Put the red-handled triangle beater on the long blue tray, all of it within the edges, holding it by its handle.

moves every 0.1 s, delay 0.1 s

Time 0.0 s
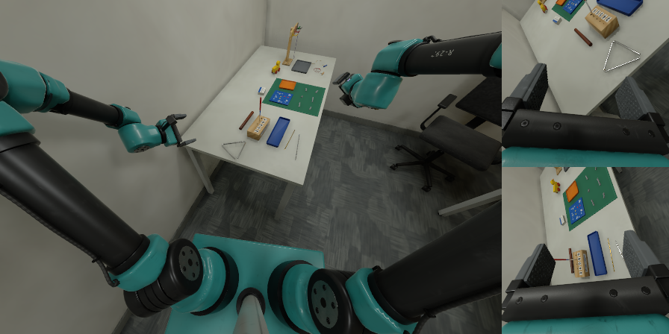C556 R588591398510550586573555459094 L434624382564538567533565431094

hold
R496501502500500498500
R489504505499499495500
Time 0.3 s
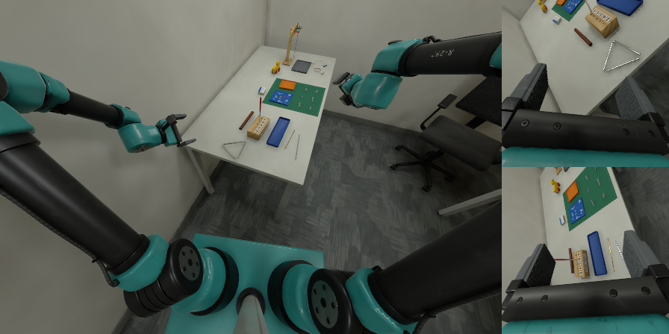C556 R587591398510550586573555459094 L434624382564538567533565431094

R480508509499499492500
R472513513499499489500
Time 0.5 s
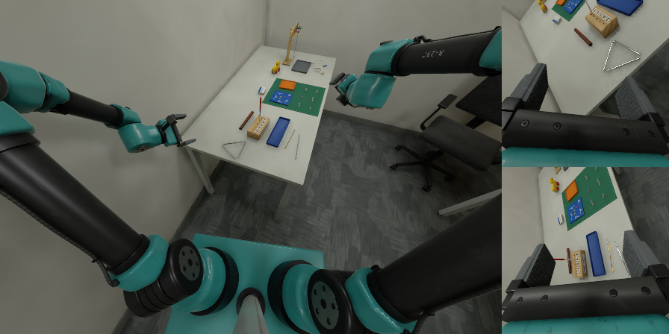C556 R583593400513550586577549460094 L434624382564538567533565431094

R464518516499498485500
R459522517499498483500
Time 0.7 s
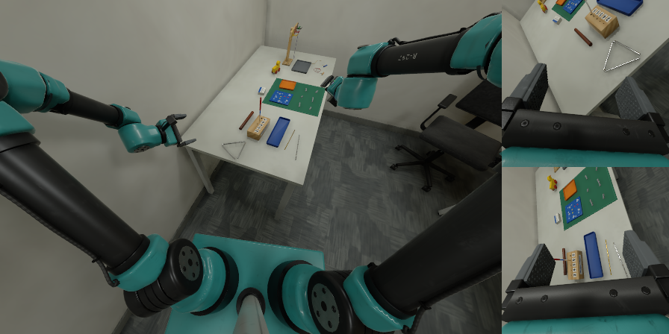C556 R576596403517549585582540460094 L434624382564538567533565431094

R455526518501497482500
R455528517502497482500
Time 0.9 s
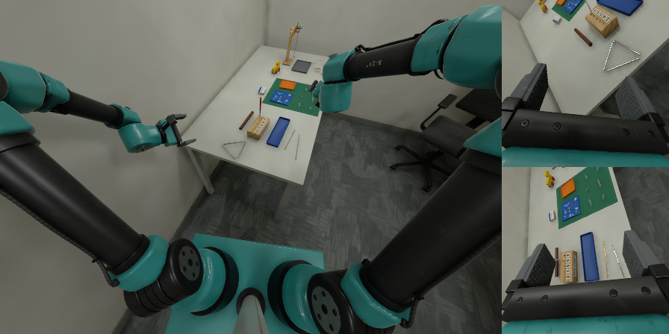C556 R566602407521546586588529463094 L434624382564538567533565431094

R456529517504497483500
R456530517505496483500
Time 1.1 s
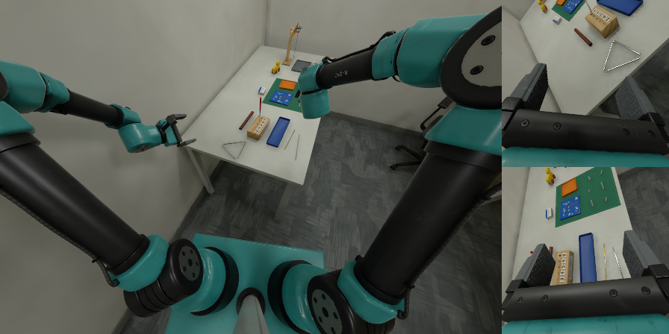C556 R556608411525541588592518465094 L434624382564538567533565431094

R457531517507496484500
R457531517509496486500
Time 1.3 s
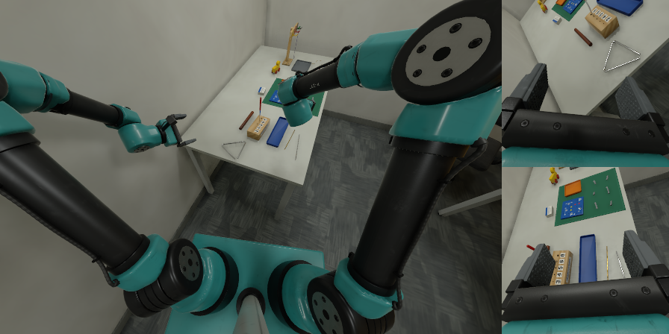C556 R547615414527533590595508469094 L434624382564538567533565431094

R457532519511495487500
R459530519512495488500
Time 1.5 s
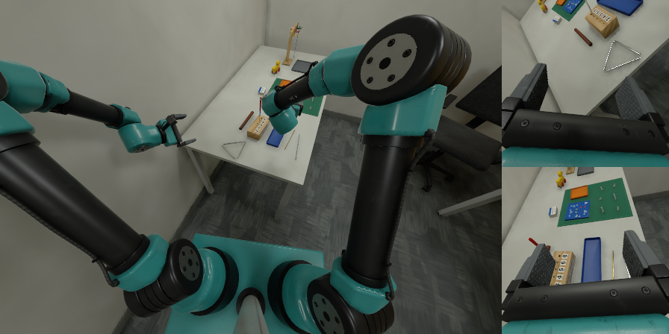C556 R537621418526524594596501473094 L434624382564538567533565432094

R458532521515494489500
R460530522518494491500
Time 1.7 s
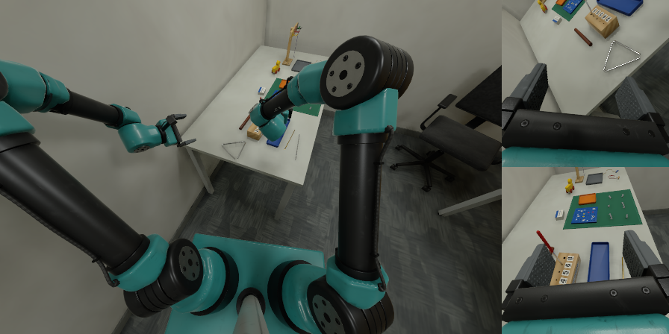C556 R530626422525515596597497476094 L434624382564538567533565431094

R462529525521495494500
R464527527524495496500
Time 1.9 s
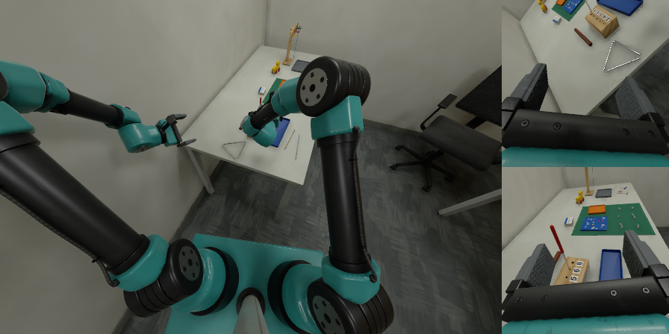C556 R520634428520496598598494480094 L434624382564538567533565432094

R471521525524495498500
R481513519521497500500
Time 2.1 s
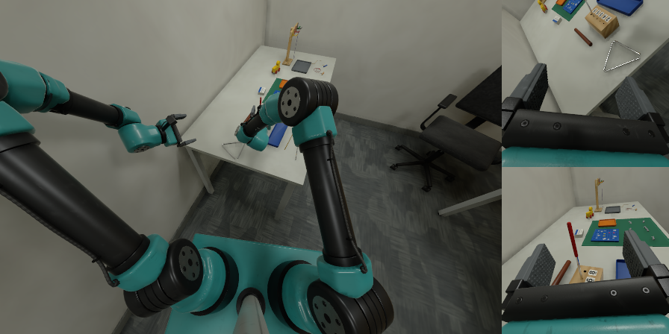C556 R513639434516478596598496483094 L434624382564538567533565431094

R489508514516498501500
R494505510511499501500
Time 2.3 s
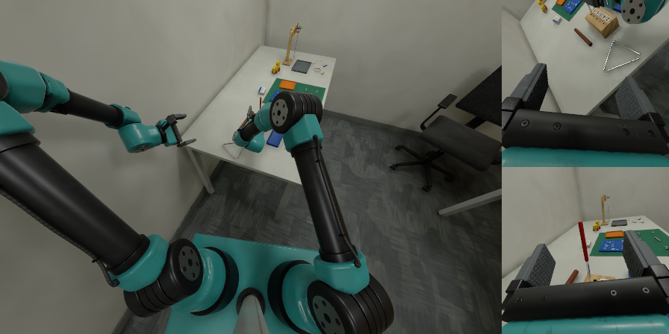C556 R510641437515466593599499484094 L434624382564538567533565431094

R498502506506499500500
hold
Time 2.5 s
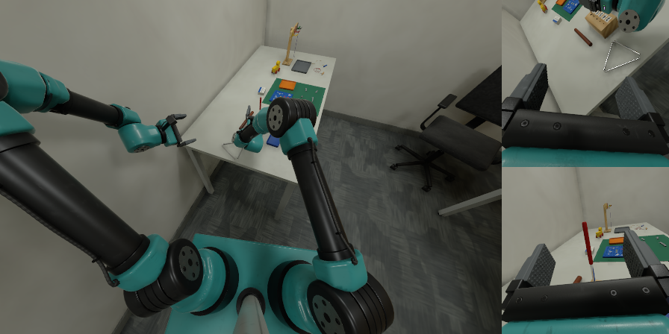C556 R509642438514461591599500485094 L434624382564538567533565431094

R501500501501500500500
hold
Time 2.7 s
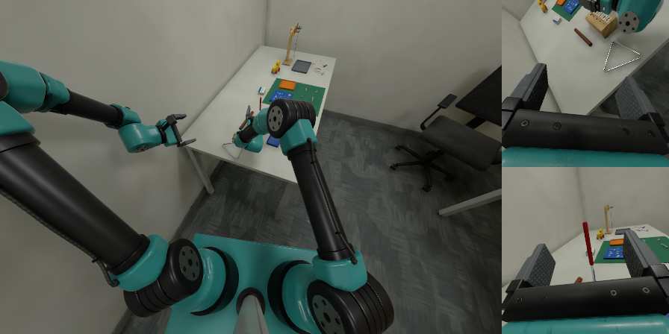C556 R509641438514461591599500485094 L434624382564537567533565431094

R500500500500500500472
R500499503
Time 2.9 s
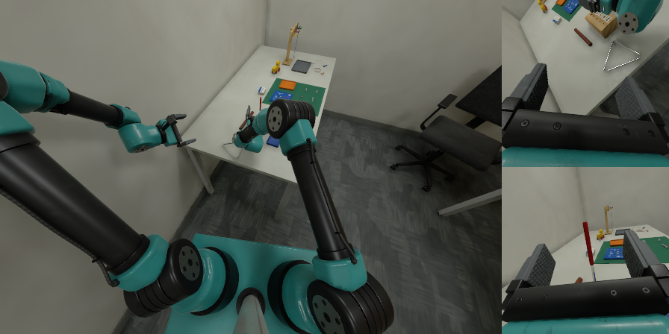C556 R509642438514461591599500485090 L434624382564537567533565431094

R501497509500500500461
R503497515
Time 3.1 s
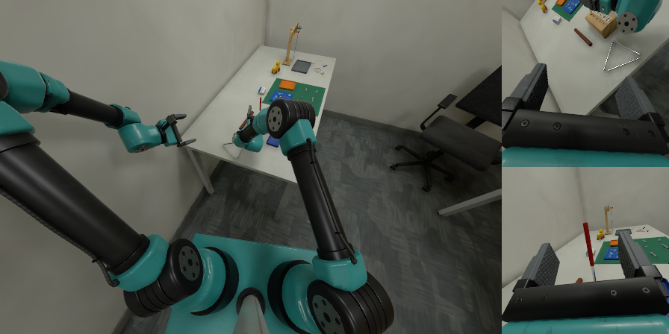C556 R509641440514461591599500485072 L434624382564537567533565431094

R503498520500500500465
R503499520
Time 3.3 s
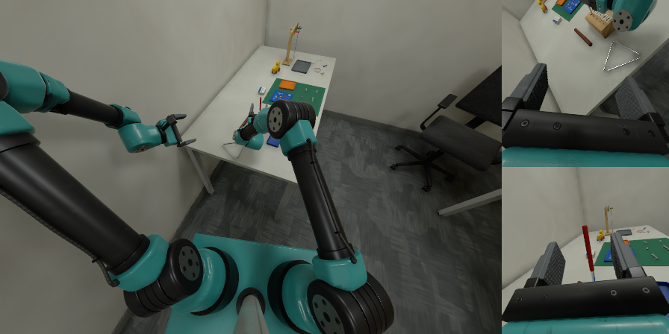C556 R510641444514460591599500485054 L434624382564538567533565431094

R503499518499500500473
R502499515
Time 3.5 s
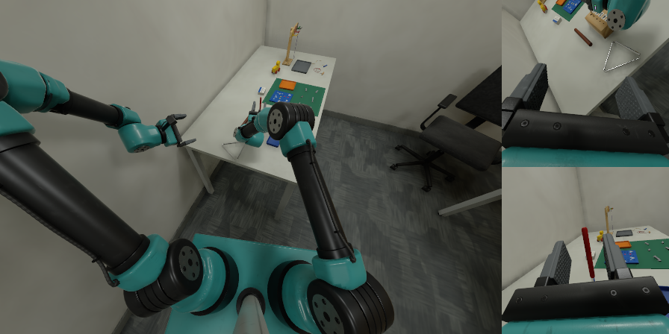C556 R511640448514461591599500485036 L434624382564538567533565431094

R501500510500500500500
R501501505
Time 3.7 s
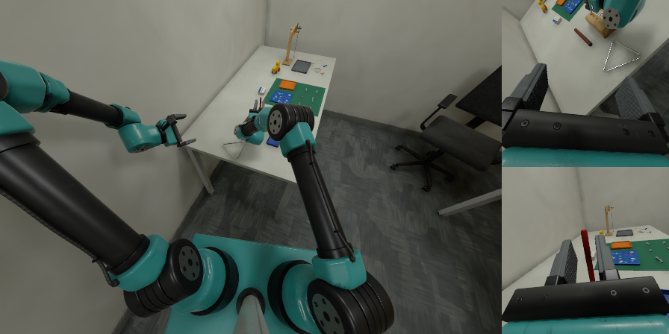C556 R511640451514461591599500485027 L434624382564538567533565431094

R501501502
hold
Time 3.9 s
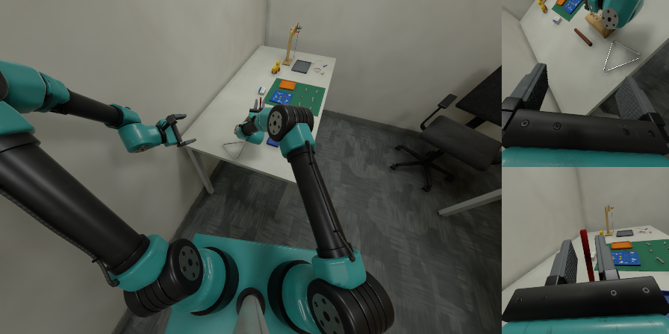C556 R511640451514461591599500485027 L434624382564538567533565431094

R500499500500500500472
hold
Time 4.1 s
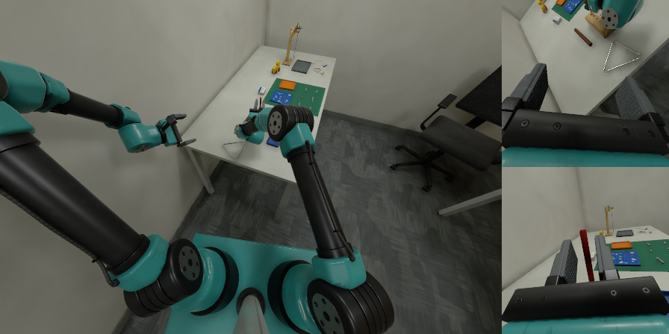C556 R511640451514461591599500485025 L434624382564537567533565431094

hold
hold
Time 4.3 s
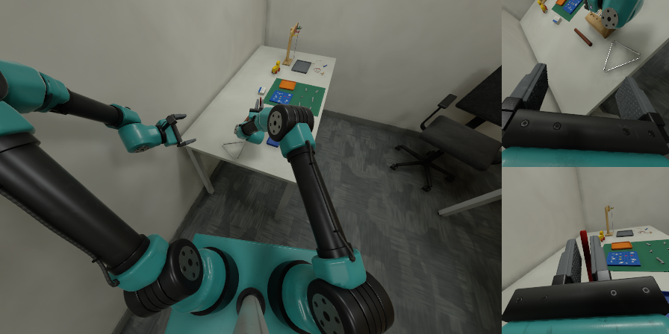C556 R511640451514461591599500485008 L434624382564537567533565431094

hold
hold
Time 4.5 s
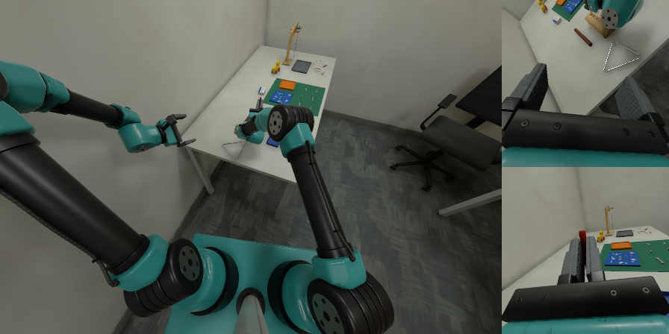C556 R511640451514461591599500485006 L434624382564537567533565431094

hold
hold
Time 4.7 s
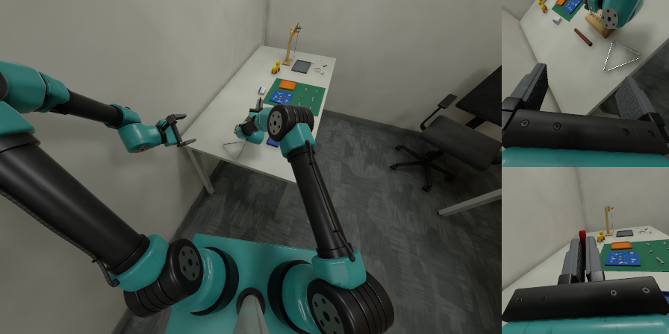C556 R511640451514461591599500485006 L434624382564537567533565431094

R500496500
R500491500
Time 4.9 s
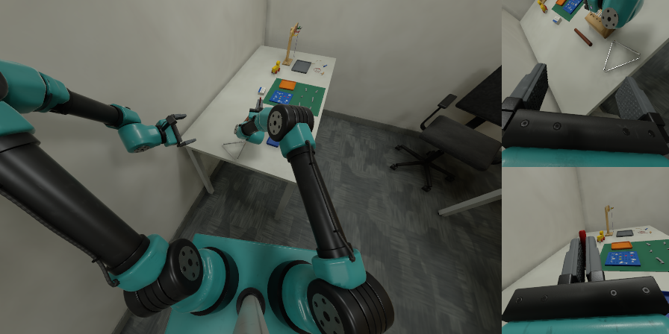C556 R511640451514461591599500485006 L434624382564538567533565431094

R500486500
R500483500
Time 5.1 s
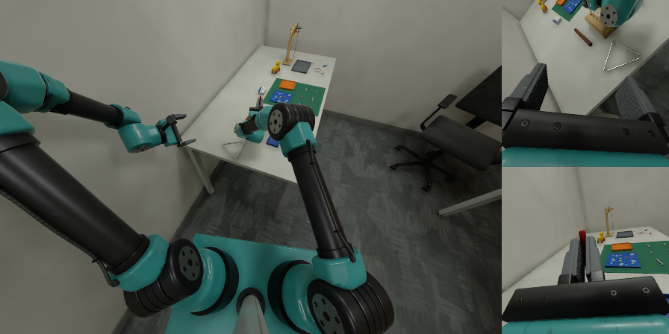C556 R511637451514461591599500485006 L434624382564537567533565431094

R500477500
R501474500
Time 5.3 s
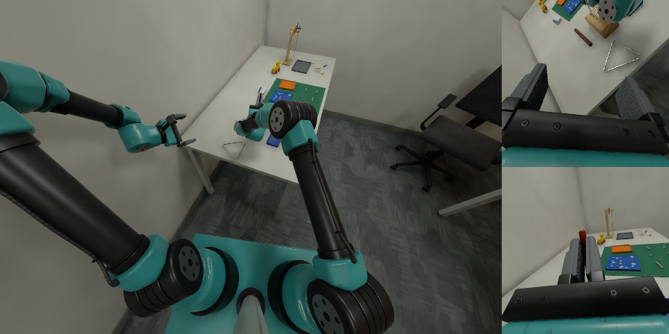C556 R511632451514461591599500484006 L434624382564537567533565431094

R503474501497500501500
R507477502493501502500
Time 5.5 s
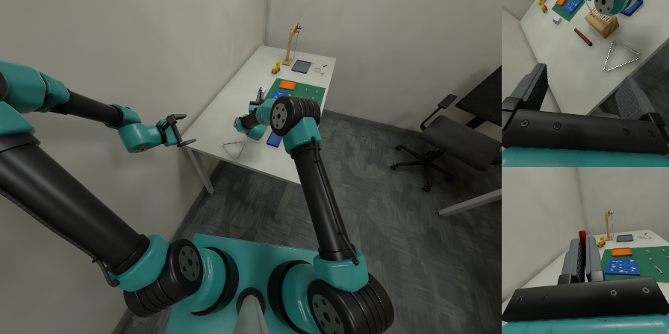C556 R512627452514462592599500484006 L434624382564537567533565431094

R515486502486502504500
R522498503479503506500
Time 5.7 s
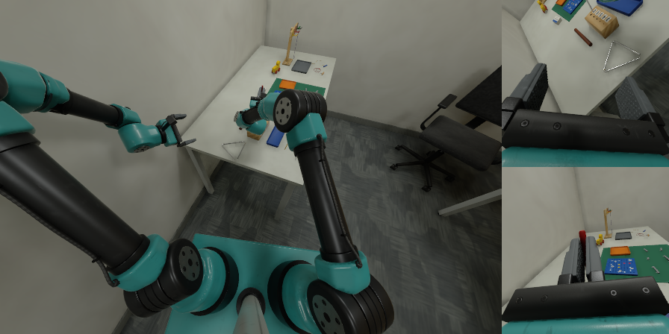C556 R514623452517472594599501483006 L434624382564537567533565431094

R526508504475503508500
R526515504474503508500
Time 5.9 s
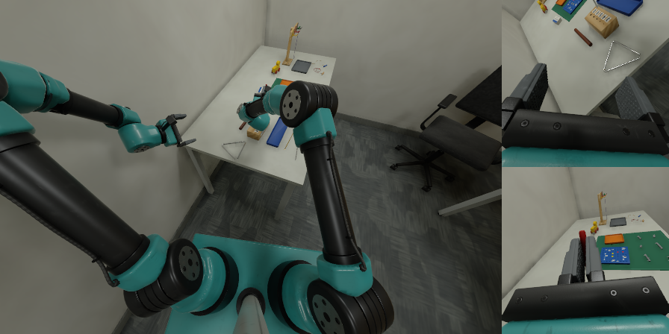C556 R520625453520490597598503480006 L434624382564537567533565431094

R527519503473504508500
R525522503473504508500
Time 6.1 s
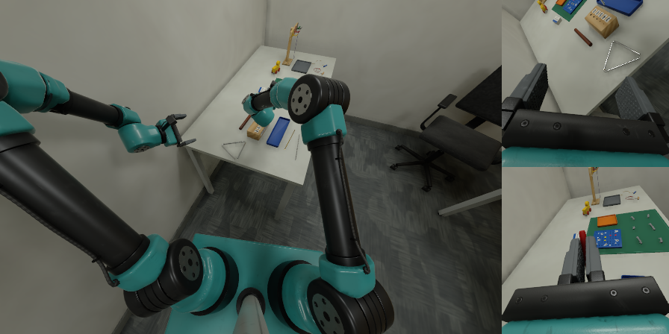C556 R526629454523511597597504476006 L434624382564537567533565431094

R521522503476503508500
R518521502479502507500
